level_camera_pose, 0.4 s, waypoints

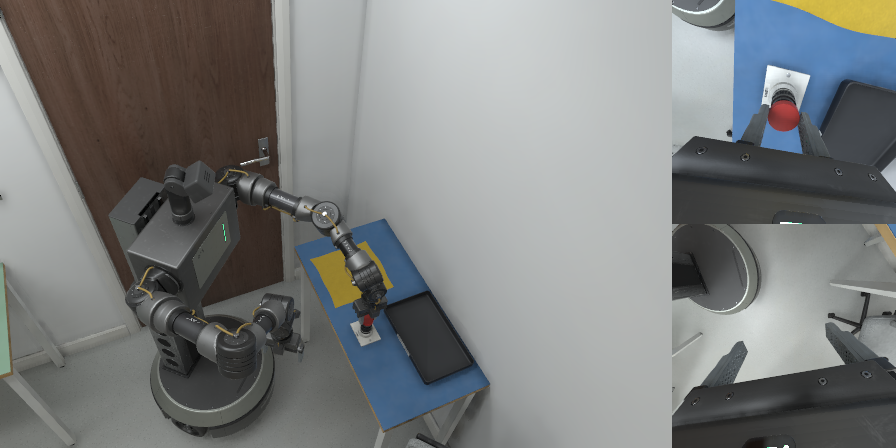R -97 1682 846, 0 100 0, 97 0 -25, 110. L 193 1720 1008, 0 100 1, 92 0 40, 41. Base. Camera 2597, 4 77 64, 100 -5 0
R476920461500600500597500475110 L548930502500600501592500540041 B500500500

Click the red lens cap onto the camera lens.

R476920462 L548937502500600500592500540031
